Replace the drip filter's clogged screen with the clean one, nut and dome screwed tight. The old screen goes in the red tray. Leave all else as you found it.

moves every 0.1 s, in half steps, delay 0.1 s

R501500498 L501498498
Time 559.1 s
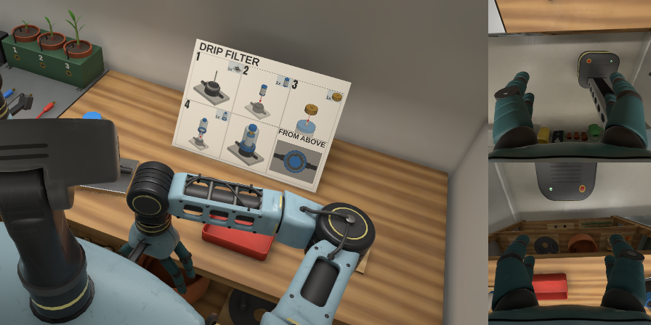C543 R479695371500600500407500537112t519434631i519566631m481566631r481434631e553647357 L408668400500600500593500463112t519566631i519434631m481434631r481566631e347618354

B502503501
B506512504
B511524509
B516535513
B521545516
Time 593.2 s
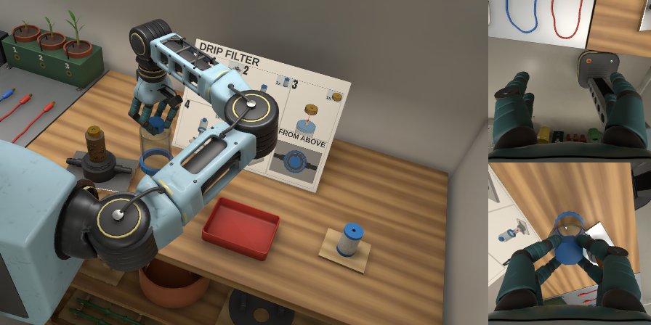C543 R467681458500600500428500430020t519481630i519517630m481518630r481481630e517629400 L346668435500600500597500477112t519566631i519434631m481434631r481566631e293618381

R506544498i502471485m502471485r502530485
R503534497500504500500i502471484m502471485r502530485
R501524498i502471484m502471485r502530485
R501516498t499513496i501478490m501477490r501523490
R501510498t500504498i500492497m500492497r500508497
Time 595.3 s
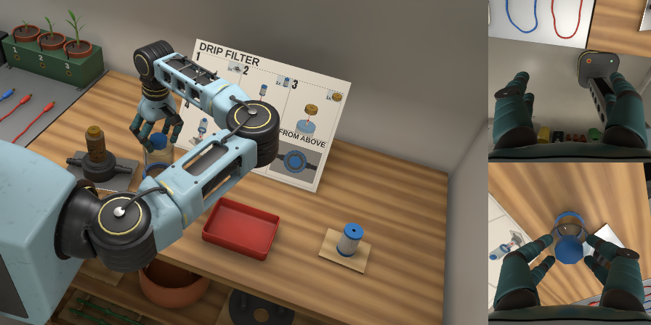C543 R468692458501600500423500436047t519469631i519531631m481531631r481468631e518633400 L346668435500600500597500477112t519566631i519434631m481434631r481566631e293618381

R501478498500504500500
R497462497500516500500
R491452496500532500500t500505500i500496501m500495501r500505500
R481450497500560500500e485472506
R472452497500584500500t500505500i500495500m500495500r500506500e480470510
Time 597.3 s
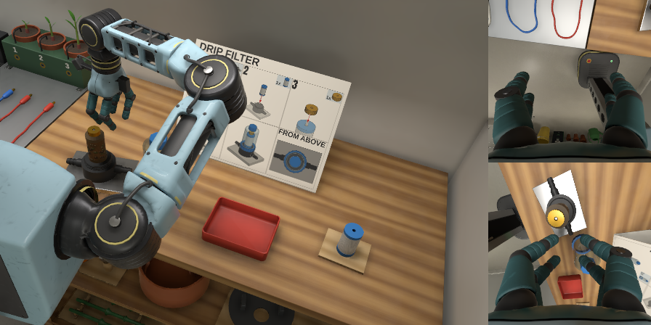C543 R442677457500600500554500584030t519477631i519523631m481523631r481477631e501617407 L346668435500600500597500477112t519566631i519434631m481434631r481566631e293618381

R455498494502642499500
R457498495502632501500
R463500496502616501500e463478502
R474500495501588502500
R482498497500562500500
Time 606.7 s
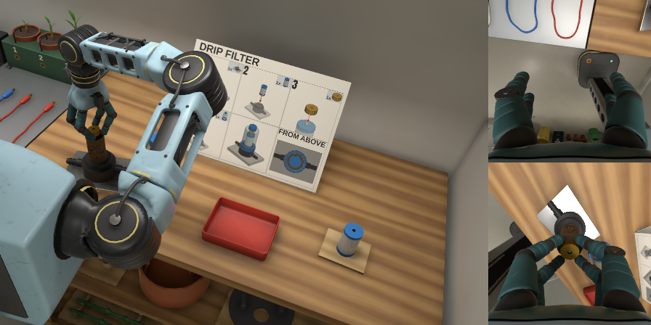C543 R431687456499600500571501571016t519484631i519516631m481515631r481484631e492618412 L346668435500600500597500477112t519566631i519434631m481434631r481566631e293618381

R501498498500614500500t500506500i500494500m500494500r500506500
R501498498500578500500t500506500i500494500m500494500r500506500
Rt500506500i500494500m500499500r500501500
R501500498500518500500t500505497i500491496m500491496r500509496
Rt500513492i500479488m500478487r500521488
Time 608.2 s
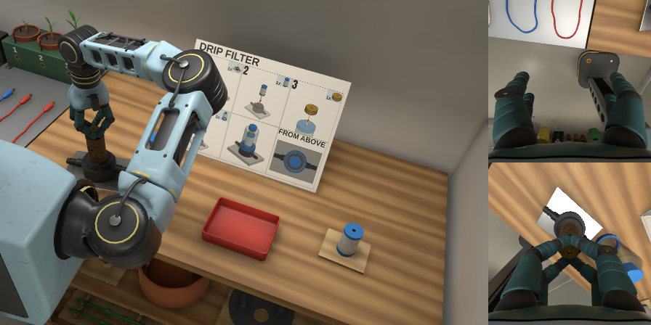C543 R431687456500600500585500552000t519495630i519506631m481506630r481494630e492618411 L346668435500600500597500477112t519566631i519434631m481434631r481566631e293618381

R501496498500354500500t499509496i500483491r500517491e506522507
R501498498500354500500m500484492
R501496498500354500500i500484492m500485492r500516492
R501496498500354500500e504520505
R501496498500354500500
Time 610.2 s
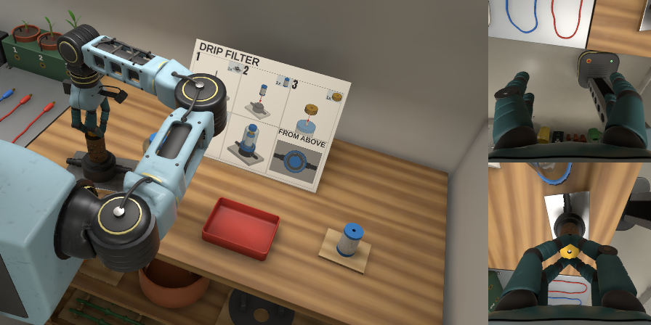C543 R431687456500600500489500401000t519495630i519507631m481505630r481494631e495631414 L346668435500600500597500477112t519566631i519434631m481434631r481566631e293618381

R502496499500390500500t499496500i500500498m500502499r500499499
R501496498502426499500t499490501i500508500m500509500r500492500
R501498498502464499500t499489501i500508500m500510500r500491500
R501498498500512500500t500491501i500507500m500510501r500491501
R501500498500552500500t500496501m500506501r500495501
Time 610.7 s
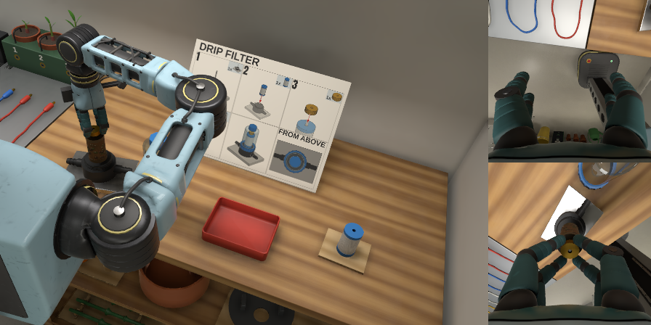C543 R431686456501600500546500411012t518485631i519514631m481513630r481487631e495632414 L346668435500600500597500477112t519566631i519434631m481434631r481566631e293618381

R501500498500592500500t500500501i500501500m500501500r500499500
R501500498500618500500t500501500m500499500e498490499
R501498498500634500500
R501498498501642502500
R501498498500644500500e498488499
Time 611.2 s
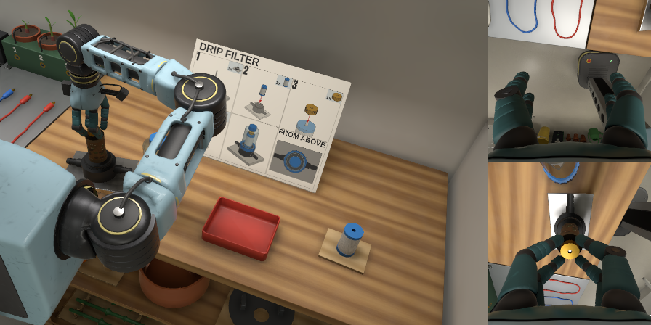C543 R431686456501600500481500402016t518484631i519516631m481516631r481484631e495631414 L346668435500600500597500477112t519566631i519434631m481434631r481566631e293618381

R501498498500644500500
R501500498500644500500
R501500498500644500500e496488499
R501498498500644500500
R501498498500644500500e497482497
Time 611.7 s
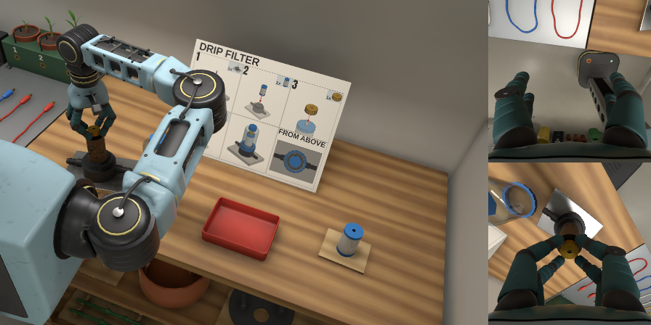C543 R431686456501600500408500461015t518484631i519516631m481516631r481484631e494629414 L346668435500600500597500477112t519566631i519434631m481434631r481566631e293618381

R501498498500646500500
R501498498501646502500
R502498499500646500500e497486497
R504498499500644500500
R503500497500644500500e496480495
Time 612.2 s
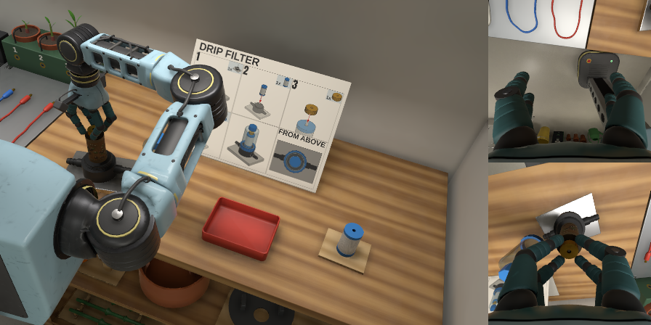C543 R431686456500600499417501555015t518484631i519516631m481516631r481484631e494627414 L346668435500600500597500477112t519566631i519434631m481434631r481566631e293618381

R501500498502644499500
R501498498502644499500
R501498498500644500500e496480495
R501498498501644502500
R501498498501646502500
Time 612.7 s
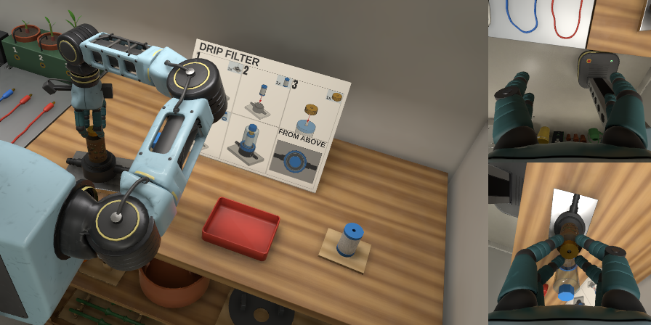C543 R431686456500600500489501599015t518484631i519516631m481516631r481484631e493623413 L346668435500600500597500477112t519566631i519434631m481434631r481566631e293618381

R501500498500646500500e494478493
R501498498500644500500
R501500498500644500500
R501498498502642499500t500505500i500495500m500496500r500504500e490474493
R501500496502630499500
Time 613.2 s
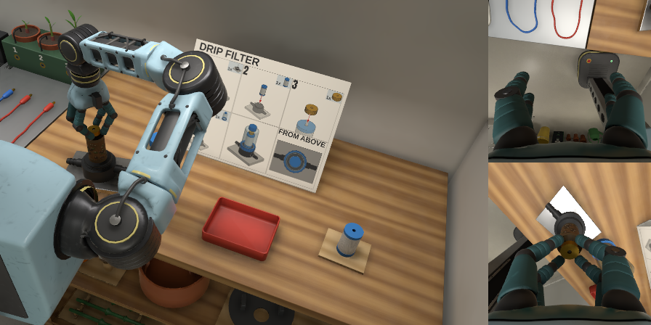C543 R431686456499600500583501556015t518484631i519516631m481515631r481484631e492619412 L346668435500600500597500477112t519566631i519434631m481434631r481566631e293618381

R501498498500610500500t500505500m500496500r500504500
R501498498500574500500t500505500i500495500m500496500r500504500
Rt500505500i500495500m500496500r500504500
Rt500505500i500495500m500498500r500504500
Rt500499500i500495500m500501500r500505500
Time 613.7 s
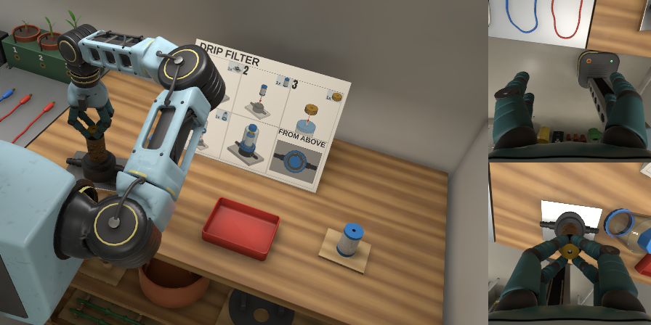C543 R431686456500600500600500500001t518492631i519509631m481511631r481490631e491615411 L346668435500600500597500477112t519566631i519434631m481434631r481566631e293618381

Rr500505500
Rt500504498i500496498m500496498r500503498
R501500498500496500500t500509497i500491495m500489496r500509495
R501500498500472500500t500512495i500485492m500483493r500515492
R503498497500442500500t500511495i500484492m500484493r500516492e503508503
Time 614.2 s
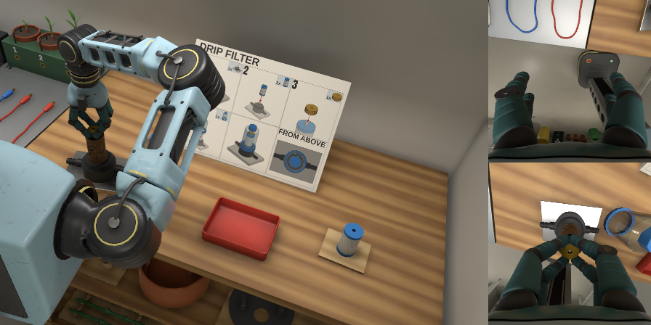C543 R431686456500600500600500500000t519494631i519507631m481510631r481492631e491615411 L346668435500600500597500477112t519566631i519434631m481434631r481566631e293618381

R501498498500406500500t500507497i500488494m500488495r500511495
R501498498500380500500
R501498498500364500500t499507497i500487493m500487494r500513494e508522506
R501498498501356502500i500486492r500514493
R501498498501354502500t499507496m500487493
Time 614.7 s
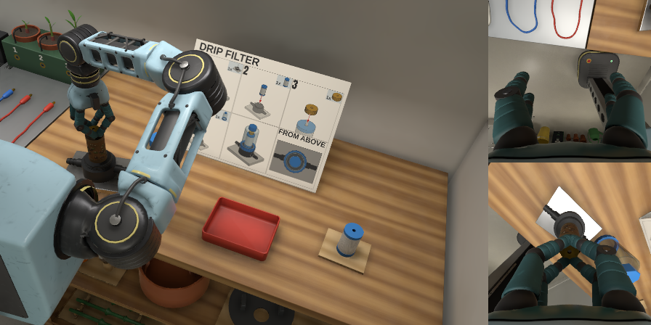C543 R431686456500600500577500564000t519498629i519504630m481506630r481494630e492618412 L346668435500600500597500477112t519566631i519434631m481434631r481566631e293618381

R501498498500354500500e505520505
R501498498500354500500i500486493
R501498498500354500500
R501498498500354500500e504518505
R501498498500354500500
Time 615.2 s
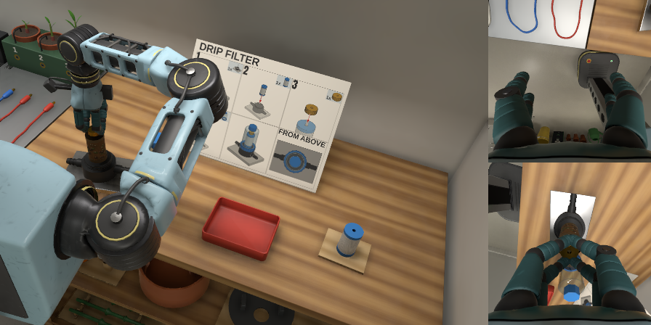C543 R431686456500600500489500599000t519498629i519504630m481506630r481494630e493623413 L346668435500600500597500477112t519566631i519434631m481434631r481566631e293618381

R501498498500352500500
R501498498500352500500e501516504
R501498498500352500500
R501498498500354500500
R501498498500354500500e502512501
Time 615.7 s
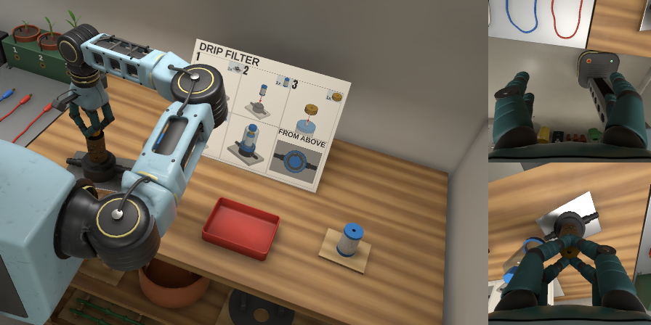C543 R431686456500600500415500553000t519498629i519505631m481506630r481494630e494626413 L346668435500600500597500477112t519566631i519434631m481434631r481566631e293618381

R501498498500354500500
R501496498500354500500
R501496498500354500500
R501498498500354500500e499510502
R501498498502354499500
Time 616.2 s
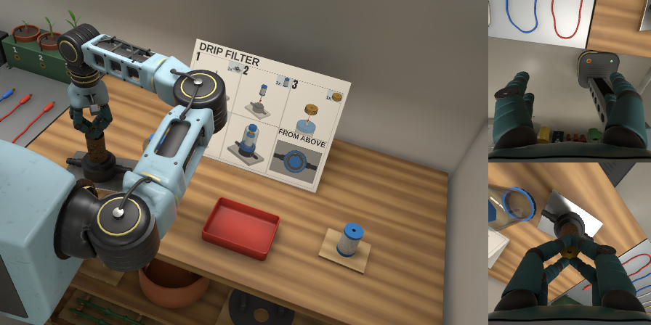C543 R431686456500600499414500450000t519499629i519505631m481506630r481494630e495629414 L346668435500600500597500477112t519566631i519434631m481434631r481566631e293618381

R501498498502352499500
R501498498500352500500
R501498498500352500500e499508502
R501496498500356500500
R501498498500370500500t499502499i500491495m500492496r500509496
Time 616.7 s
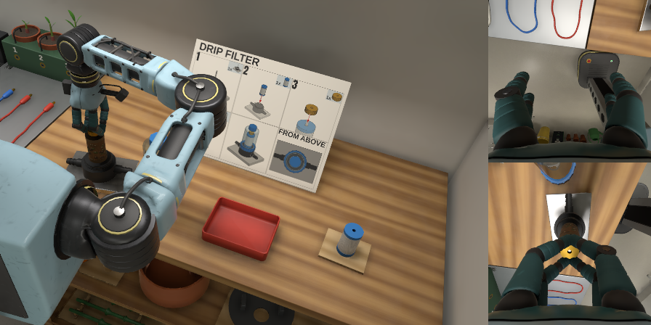C543 R431686456500600500496500400000t519499629i519505631m481506630r481494630e495632414 L346668435500600500597500477112t519566631i519434631m481434631r481566631e293618381

R501498498500390500500t499493501i500502498m500502499r500499499
R501498498500424500500t499487502i500510500m500508501r500491501
R501496498502462499500t499486502i500512501m500509501r500490501
R501496498502512499500t499488502i500511502m500509502r500490501
R501498498500554500500t500495501i500506501m500505501r500495501e499492498
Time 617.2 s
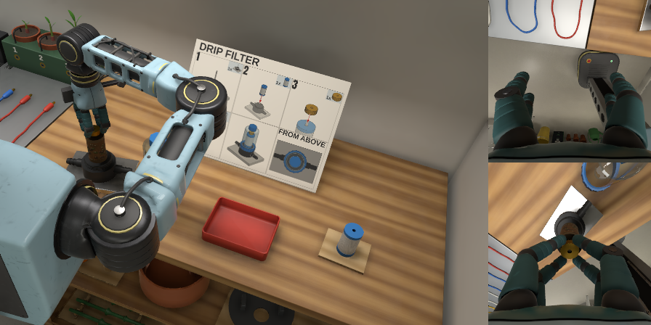C543 R431686456501600500552500415011t518486631i519513631m481513631r481486631e495633415 L346668435500600500597500477112t519566631i519434631m481434631r481566631e293618381

R501500498501594502500t500499500i500501500m500501500r500499500
R501500498501622502500t500501500r500501500
R501500498500638500500t500502500e498488499
R501500498500644500500i500499500
R501498498500646500500
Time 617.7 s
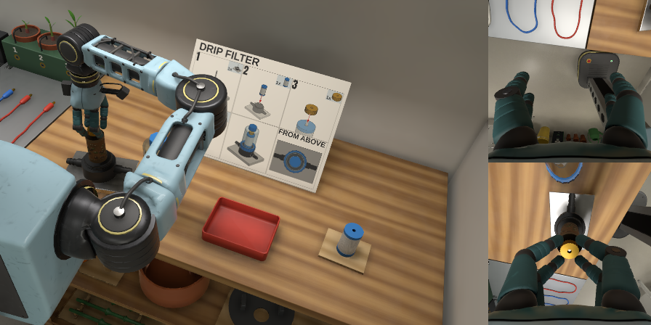C543 R431686456500600500486500401016t518484631i519516631m481516631r481484631e495632414 L346668435500600500597500477112t519566631i519434631m481434631r481566631e293618381

R501498498500646500500e496486499
R501498498500646500500
R501500498500646500500
R501498498500648500500e494488500
R501498498500648500500
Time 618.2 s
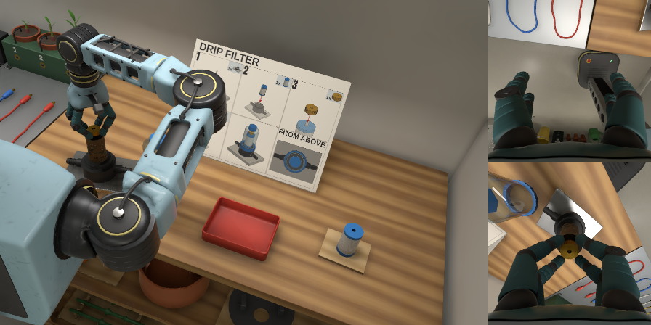C543 R431686456501600500409501458015t518485631i519516631m481516631r481484631e494629414 L346668435500600500597500477112t519566631i519434631m481434631r481566631e293618381

R502498499500648500500e497482497
R501500498501646502500
R501498498501646502500
R501498498501646502500e497484497
R503498497500648500500
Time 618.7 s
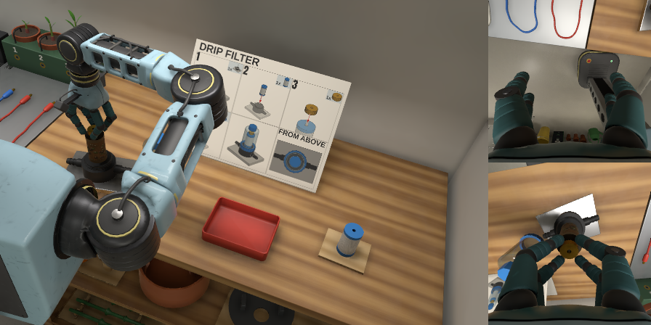C543 R431686456500600500410500544015t518485631i519516631m481516631r481484631e494627414 L346668435500600500597500477112t519566631i519434631m481434631r481566631e293618381

R501500498500648500500
R501500498500648500500e495480495
R501500498500646500500
R501498498500646500500
R501498498500646500500e495480495
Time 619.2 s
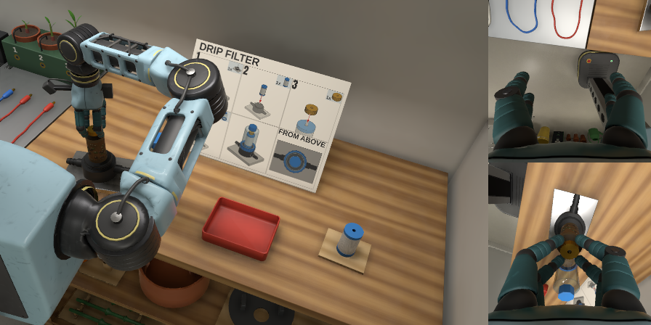C543 R431686456500600499489501599015t518485631i519516631m481516631r481484631e493623413 L346668435500600500597500477112t519566631i519434631m481434631r481566631e293618381

R501498498502648499500
R501498498502648499500e492474494
R501498498502646499500
R501498498501644502500t500505500i500495500m500495500r500505500e490474493
R501500498500632500500
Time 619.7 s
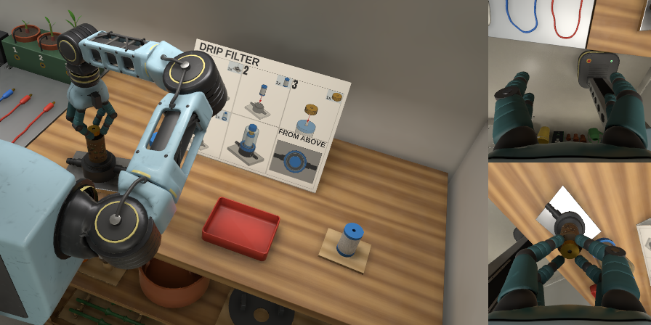C543 R431686456500600500583500555015t518485631i519515631m481516631r481484631e492619412 L346668435500600500597500477112t519566631i519434631m481434631r481566631e293618381

R501498498500612500500t500505500i500495500r500505500
R503498497500576500500t500506500i500495500m500495500r500505500
Rt500505500i500495500m500495500r500505500
Rt500501500i500495500m500495500r500505500
Rt500502499i500499499m500499499r500501499
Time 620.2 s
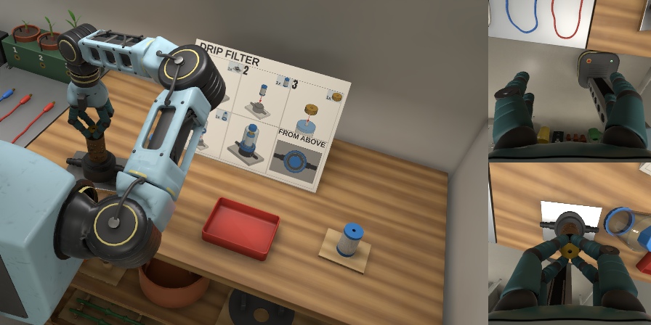C543 R431686456500600500600500499001t518492632i519509631m481510631r481491631e491615411 L346668435500600500597500477112t519566631i519434631m481434631r481566631e293618381

R501500498t500507497i500494497m500493497r500507497
Rt500511495i500488494m500488494r500512494
R501500498500496500500t500515492i500480489m500480489r500520489
R501498498500472500500t500521487i500470480m500470480r500530480
R501498498500440500500t500519489i500472482m500472482r500527482
R501496498500404500500r500527482e505514505
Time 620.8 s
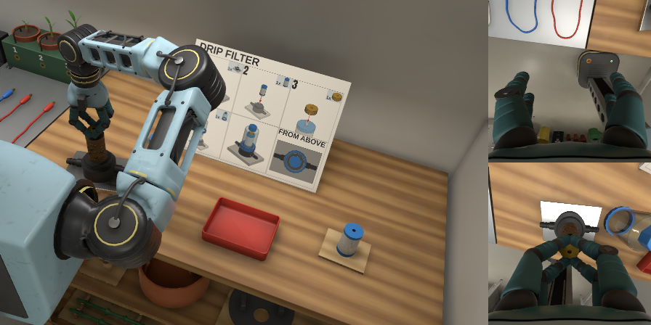C543 R431686456500600500600500500000t519498628i519504629m481506630r481495630e491616411 L346668435500600500597500477112t519566631i519434631m481434631r481566631e293618381

R501498498500378500500t499515491i500473482
R501498498500362500500t499517489i500469478m500470479r500530478
R501498498501356502500t499519487i500466473m500467475r500533474e508522506
R501498498501354502500t499521485i500463469m500465471r500536470
R501498498500352500500m500465471
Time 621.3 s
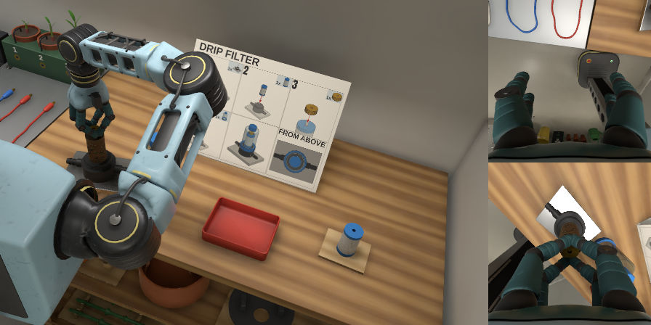C543 R431686456500600500578500563000t520499628i519506630m481505629r481495630e492620412 L346668435500600500597500477112t519566631i519434631m481434631r481566631e293618381

R501496498500352500500r500534471e504520505
R502498499500352500500m500467473
R502498499500352500500i500462468
R502498499500352500500m500469474e502518506
R499498498500352500500t498519488r500536470
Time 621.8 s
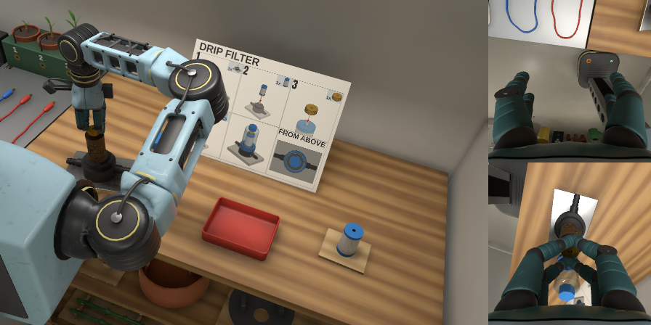C543 R431686456500600500479500598000t520501626i519506631m481502628r481495630e494624413 L346668435500600500597500477112t519566631i519434631m481434631r481566631e293618381

R499498498500352500500
R499500498500352500500m500471476e497514505
R501500498500354500500r500537469
R501500498500354500500
R501500498500352500500r500538468e497514505
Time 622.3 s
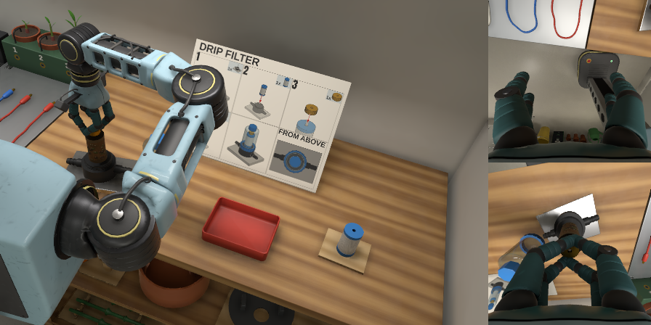C543 R431686456500600499410500544000t519502626i519507631m481499626r481494631e494627413 L346668435500600500597500477112t519566631i519434631m481434631r481566631e293618381

R501500498500352500500
R501500498502352499500
R501500498502352499500i500460467r500539467e501510502
R501500498502352499500
R501500498500352500500
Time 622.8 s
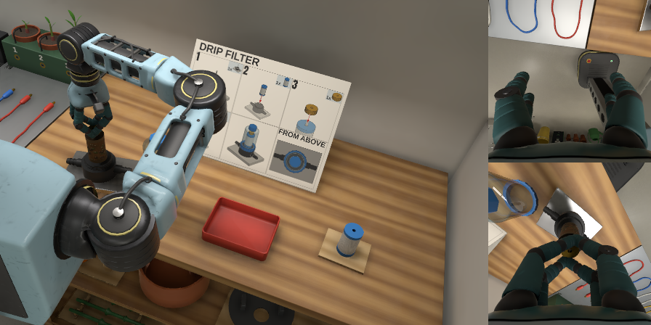C543 R431686456500600500414500449000t519503626i519509632m481498626r481493631e495630414 L346668435500600500597500477112t519566631i519434631m481434631r481566631e293618381

R501500498500352500500
R501500498500352500500m500473478e499510502
R501500498502354499500r500539468
R501500498502368499500t500508494i500471479m500484488r500528480
R501500498500388500500t500488502i500495494m500507501r500504495
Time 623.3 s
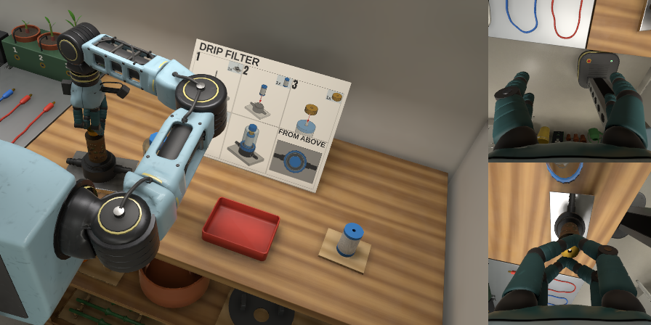C543 R431686456500600500507500400000t519503626i519509632m481498625r481493631e495632414 L346668435500600500597500477112t519566631i519434631m481434631r481566631e293618381

R501500498500424500500t499477505i500514499m500525506r500485500
R501500498500462500500t499475506i500518501m500526506r500482501
R501502498500512500500t499477505i500519502m500527506r500480502e496494501
R501500498500552500500t500490501i500510500r500490500
R501498498500592500500t500497500i500503500m500505501r500496500
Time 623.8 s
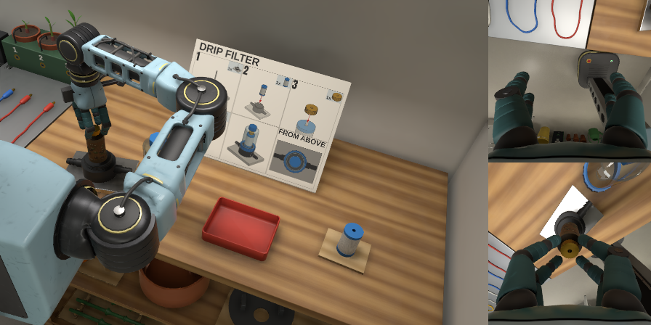C543 R431686456500600500552500415029t518477631i519522631m481521631r481478631e495633414 L346668435500600500597500477112t519566631i519434631m481434631r481566631e293618381

R501498498502618499500
R501498498500634500500m500498500r500501500e498490499
R501500498500640500500t500501500
R501500498500642500500
R501500498500642500500e496488499
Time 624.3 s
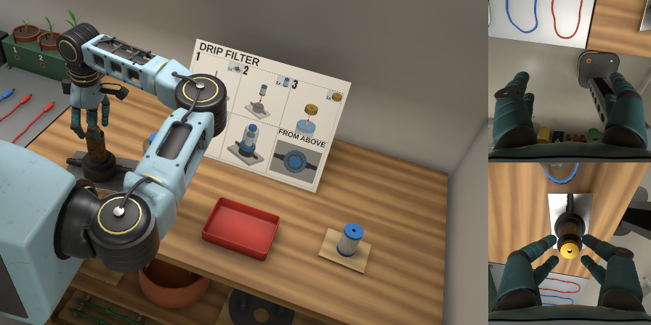C543 R431686456500600500480500402035t518474631i519525631m481526632r481475631e495631414 L346668435500600500597500477112t519566631i519434631m481434631r481566631e293618381

R501498498500642500500
R501498498500642500500
R501500498500642500500e496486499
R501500498500642500500
R501498498500644500500
